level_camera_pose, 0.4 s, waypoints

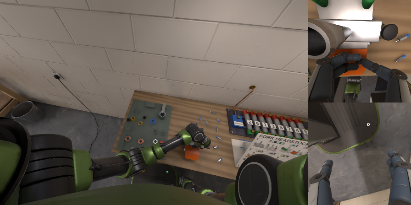R 204 1189 -86, 3 100 8, 37 -9 92, 126, tips 0 -75 146, 12 74 147, -12 74 147. L 293 828 174, 6 100 -2, 96 -6 -27, 4, tips 0 13 128, 12 -8 129, -12 -9 129. Base. Camera 1727, 0 84 54, 100 0 0
R551797229503600508537491592126t500500500i500500500m500500500 L573707293506600498596494473004t500500500i500500500m500500500 B500500500

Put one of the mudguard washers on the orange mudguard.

L573707294506600498596493473000t500496498i500502500m500502499
